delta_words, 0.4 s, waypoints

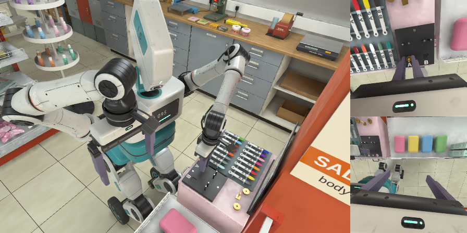R -94 478 338, 0 100 0, -72 0 -69, 128. L 163 752 531, 0 100 0, -60 0 -80, 20. Base. Camera 785, 4 67 74, 100 -6 0

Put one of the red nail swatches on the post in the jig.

L up 6 open 1 B500500500
